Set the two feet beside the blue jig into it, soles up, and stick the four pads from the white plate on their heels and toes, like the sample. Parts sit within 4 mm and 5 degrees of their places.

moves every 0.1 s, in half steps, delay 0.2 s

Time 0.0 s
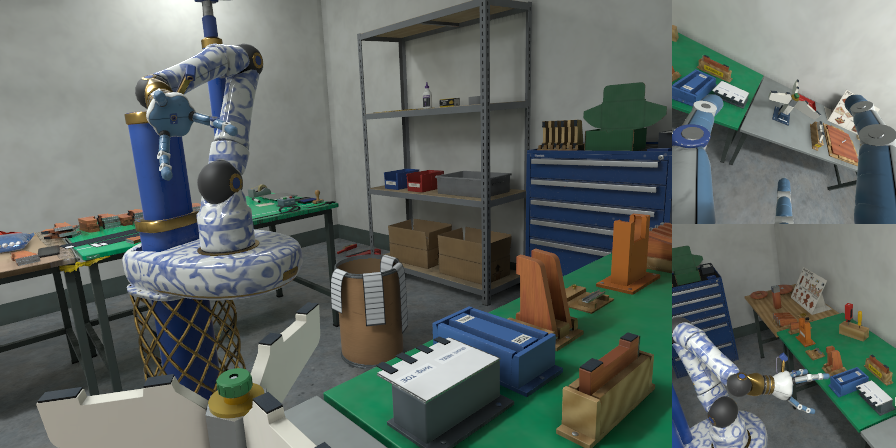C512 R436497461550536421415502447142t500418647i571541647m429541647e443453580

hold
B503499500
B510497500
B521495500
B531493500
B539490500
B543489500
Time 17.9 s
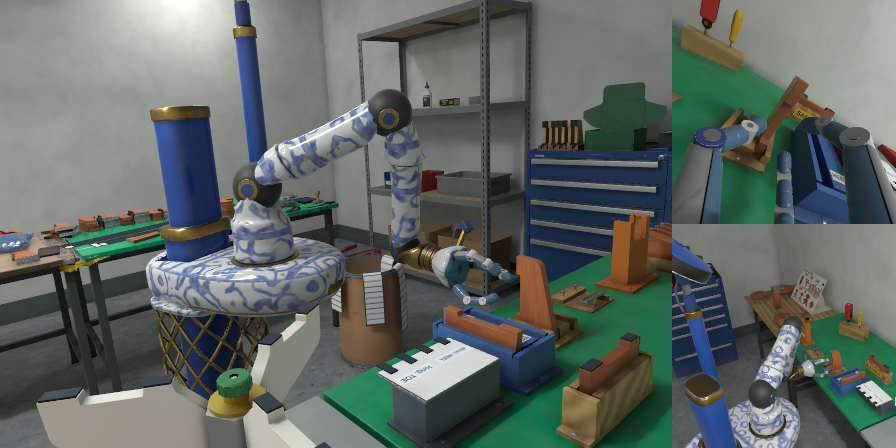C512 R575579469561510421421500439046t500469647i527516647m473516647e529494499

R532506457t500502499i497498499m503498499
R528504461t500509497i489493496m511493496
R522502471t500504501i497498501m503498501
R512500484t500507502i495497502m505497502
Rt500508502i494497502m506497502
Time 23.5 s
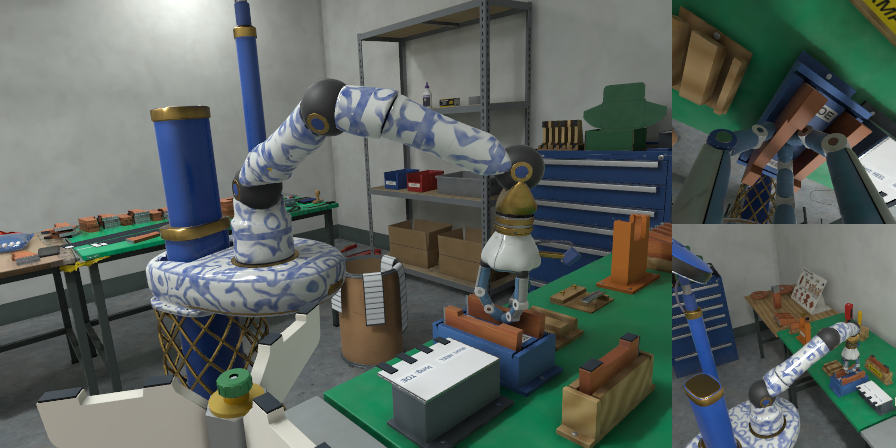C512 R568581437494600505423498436008t500481646i506506643m493506643e499490456

Rt500499500i501500500m499500500
Rt500499500i502501500m498501500
Rt500499500i503501500m498501500
Rt500498500i504501500m497501500
Rt500498499m497501500
hold
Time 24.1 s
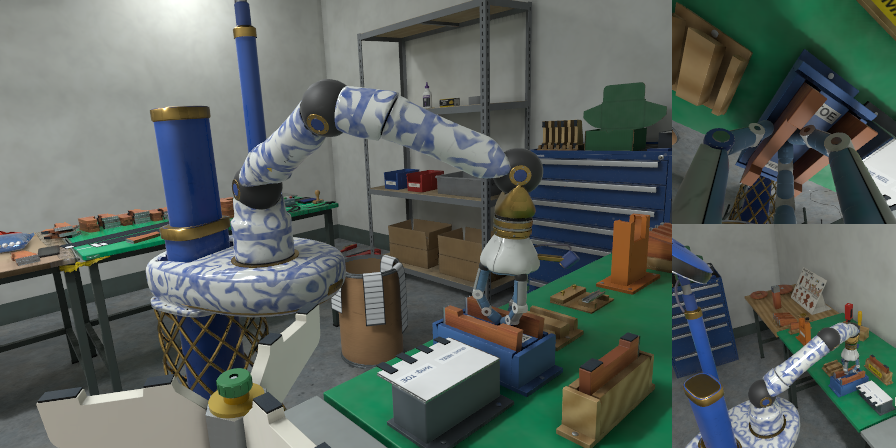C512 R568583438494600505423498436015t500477647i508508643m491507644e499490456

Rt500501500m499500500
Rt500502500
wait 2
R500488500t500499500i503501500m497502500
R500472500t500493500i512506502m488506502
R500454500t500492501i513506503m487507503
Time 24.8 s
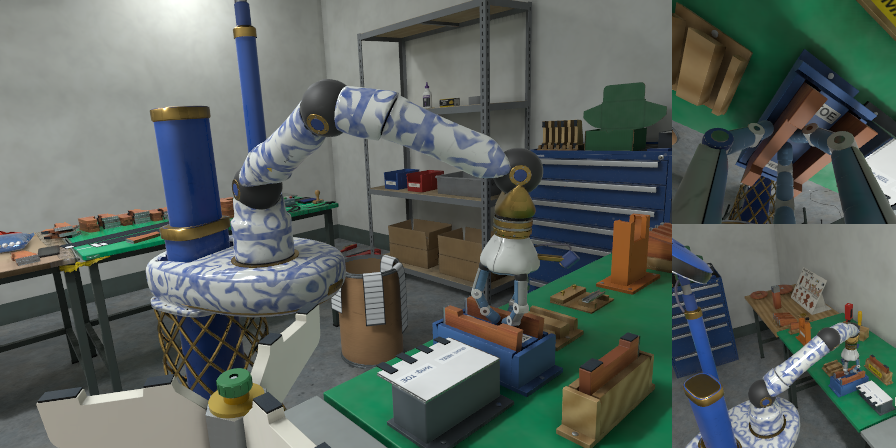C512 R568583438494600505423498436018t500478646i511509643m489508644e499490456

R500444500i511505502m489505502
R500450500t500497500i506502501m494503501
R500464500i504501501
R500482500m498501501
R500492500
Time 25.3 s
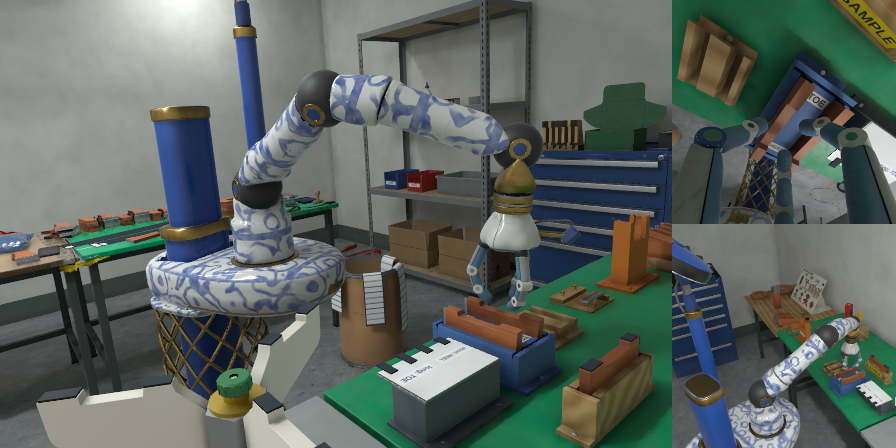C512 R568572438494600504423499436042t500470647i524515646m476515646e497486458

hold
hold
hold
Rt500493503i507504502m494503502
Rt500480504i521512504m479511504
Rt500460503i531518503m465520502
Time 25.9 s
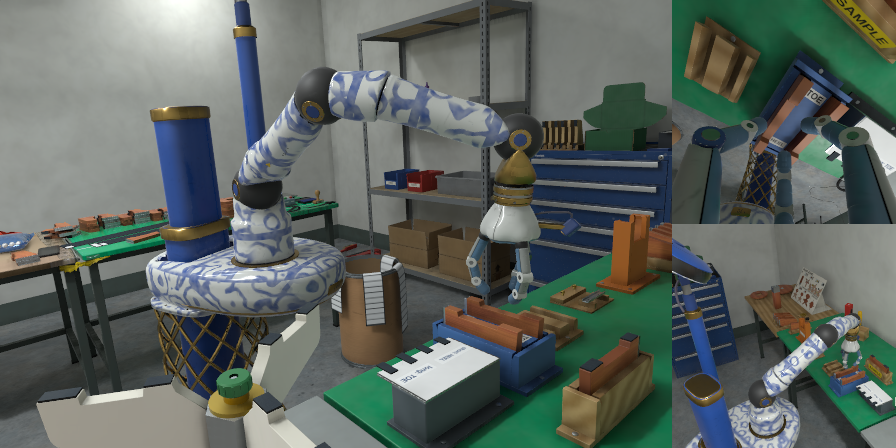C512 R568570438494600505423498436046t500469646i526515647m473516647e497485458

Rt500457498i537522498m463521498
Ri527516496m474515496
Rt500486496m486508496
Rt500495498m495503498
hold
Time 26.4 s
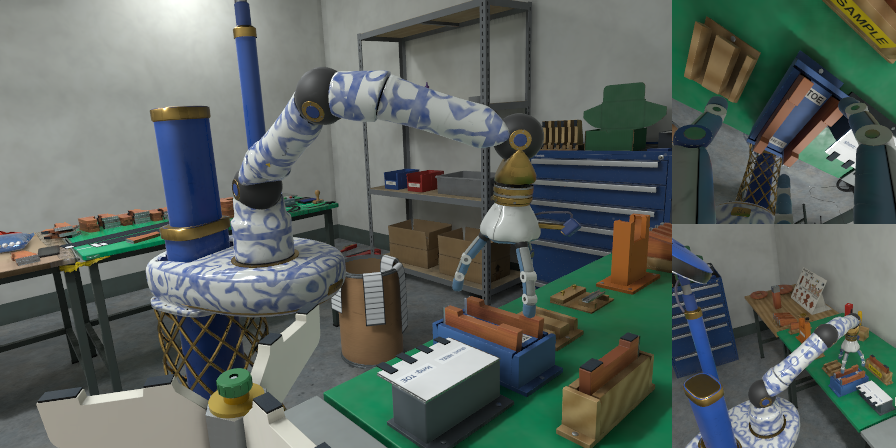C512 R568570438494600505423498436141t500421648i568539648m432539648e497485458

R498500499t500505500i498499499m502499499
R491500495500496500500t500515500i493496500m507496500
R482500490498492499500t500513500i490494500m510495500
R471500485500486497500t500509500i490494500m510495500
R462502480500480497500t500505500i491495500m509495500
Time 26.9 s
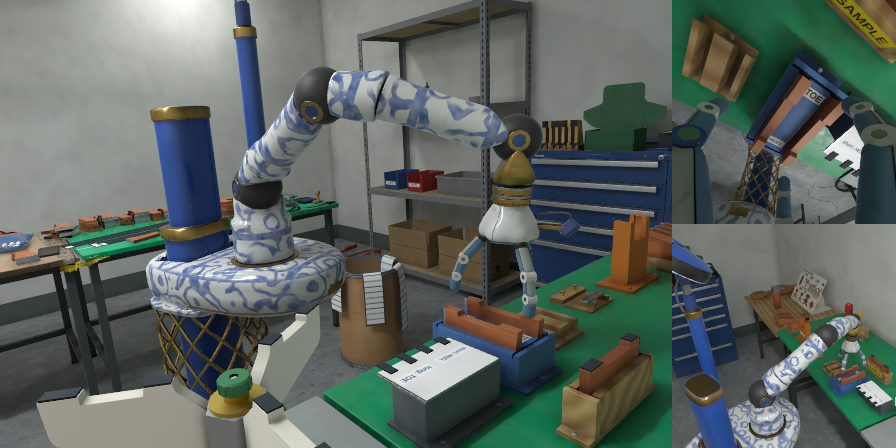C512 R567570437494600504424498435133t500428647i566538647m434538647e496485458

R457502479500478497500t500504500i491495500m509495500
R457500479498478496500t500504500i491495500m509494500
R456500478498478496500t500505500i491495500m509494500
R456502478498476499500t500507500i491495500m509494500
R457502479498476499500t500508500i491494500m509495500
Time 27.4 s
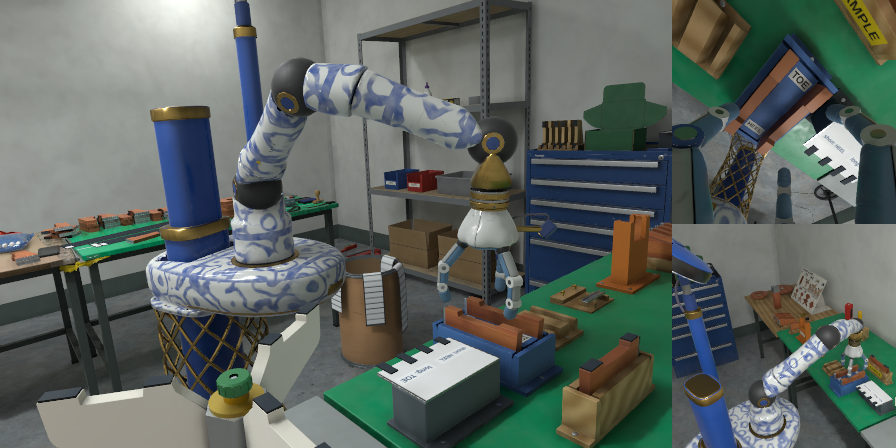C512 R557570432497600502437500422105t500437647i551530647m449530647e487481455

R457502479500478497500t500508499i490494499m510495499
R456506478500480497500t500508499i490494495m510494495
R459512477500480497500t500508500i490494491m510494491e468490494
R466520481498484499500t500508500i489494487m510494487e476496495
R475524486498490499500t500511495i490494490m510494490e484504491
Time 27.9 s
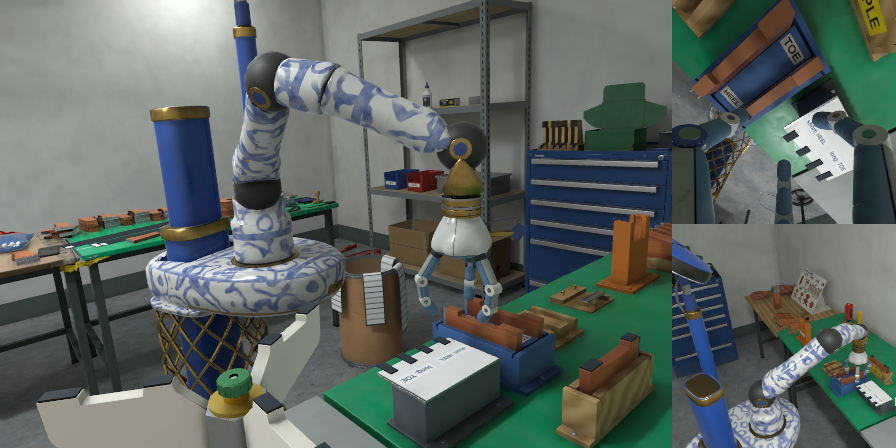C512 R546571426499600501454500411074t500449646i536521644m464521644e477478453

R482528490498494499500t500512490i490495494m510494494e489508491
R485530493t500511488i491495498m510495498
R490530496500498500500t500512491i495497500m505497500
R491528498t500509495i496497500m505498500
R494520498t500507498i497498500m503498500
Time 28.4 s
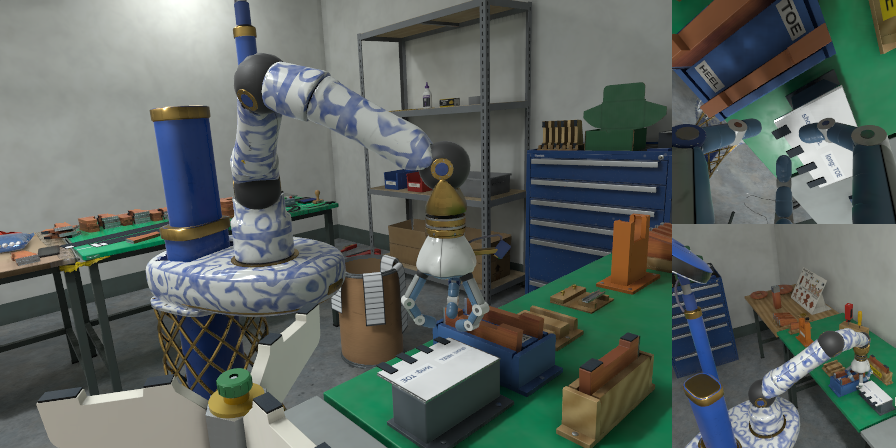C512 R540578423500600500461500408040t500466636i521513633m479512633e473478451

R497512497t500505500
R498506499t500504500i498499500
Rt500505500
Rt500503499i498499499m502499499
Rt500504498i496498497m505497497
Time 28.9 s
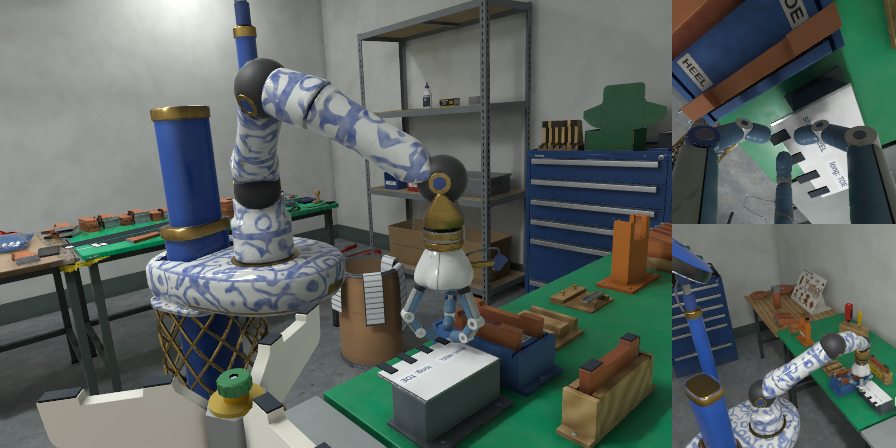C512 R539582422500600500461500408027t500476633i518510633m482510633e473480449

Rt500500499i499500500m501500500
Rt500501501i501501501m499501501
R500500500t500500501
R500506500
R498512499
R498516499
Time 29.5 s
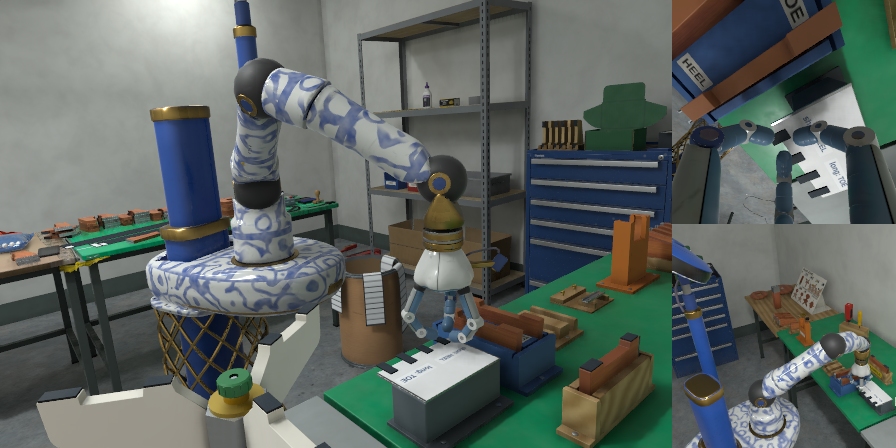C512 R539582422500600500461500408024t500480633i517510632m483510632e473480449

R498514499
R501508498
R500504500
hold
Ri501500501
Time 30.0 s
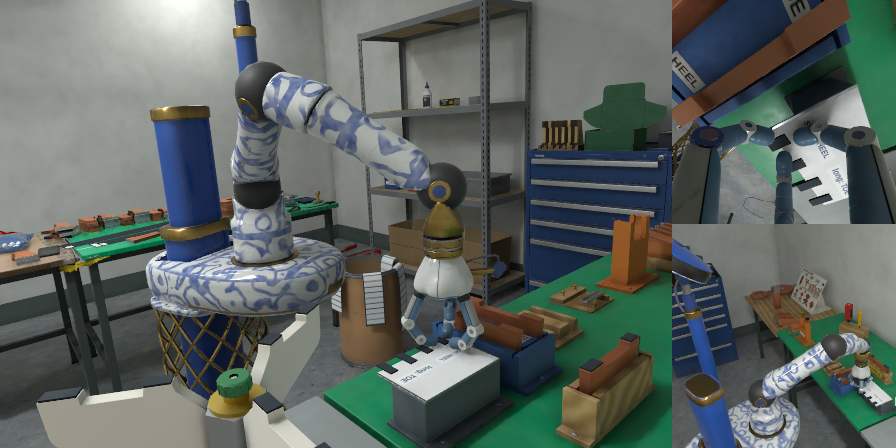C512 R539585422500600500461500408023t500480632i517510632m483510632e474482448

Rt500500501m499500501
hold
Rt500503501i499499501m502499501
R498504499t500505500i497498500m504497500
Ri496497500
Rt500499500i498499500m501499500
Rt500501499i499499499m501499499
Rt500502499i498499498m503498498
Rm503499498
Rt500503499i498499499m504498498
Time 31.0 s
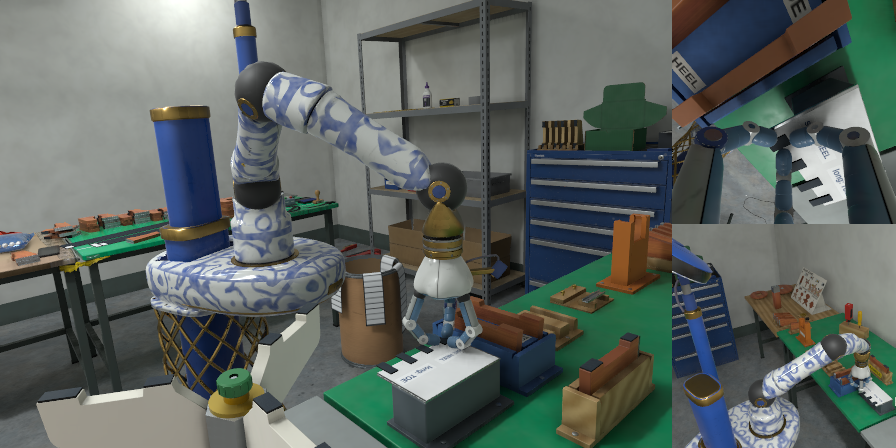C512 R539585422500600500461500408016t500483632i513508632m486507632e474482448

hold
hold
R498494499m502498498
R500482500t500502500i501500501m502498499
R506464505i501501501
R514452517m500498500
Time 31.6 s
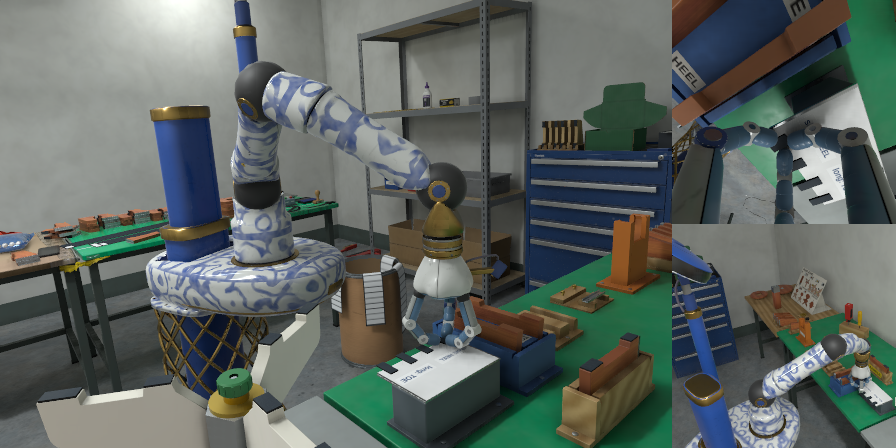C512 R539585422500600500461500408014t500484632i511507630m487508631e473482448

R530456539t500501499i501501501
R548470560
R562486575
R564496579i501500500
R558502577
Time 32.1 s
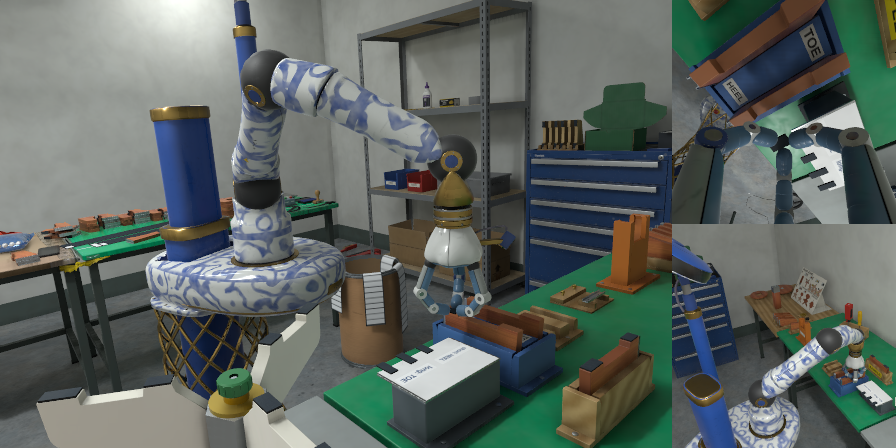C512 R547575431500600500461500408015t500483632i512507631m487508632e476477453

R552506566
R536510547
R524514531
R513512516
R506508508
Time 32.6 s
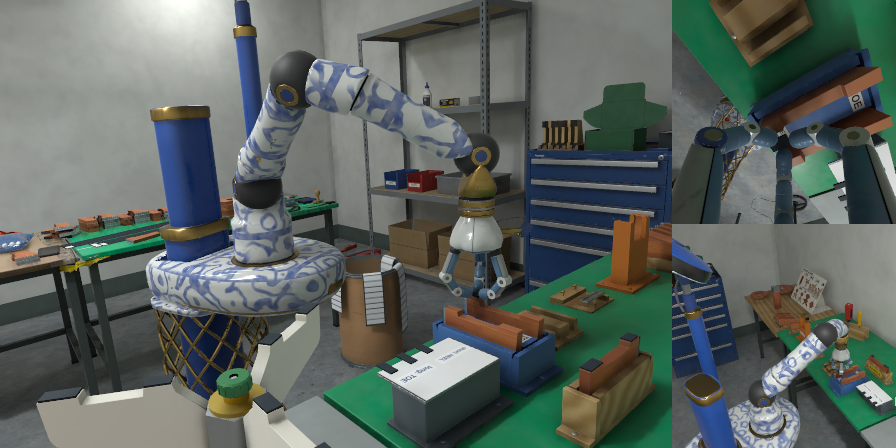C512 R559577448499600500461500408016t500483632i513507631m487508632e487477457

hold
R500500500
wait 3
R499502502
R497504503500502500500
R497508503500504500500
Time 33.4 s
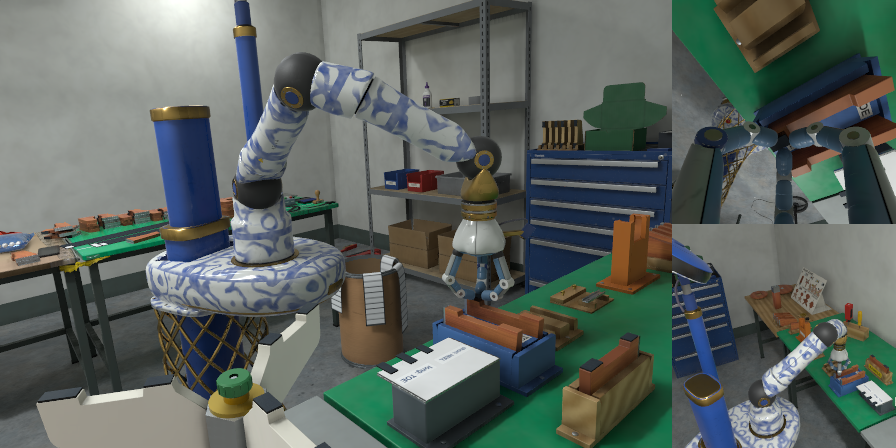C512 R561578449500600500461500408016t500483632i513507631m487508632e489478457

R499508502
Rt500501500m500499500
Rt500499500m499500500
Rt500498500i501501500m499501500
Rt500497500i502501500m498501500
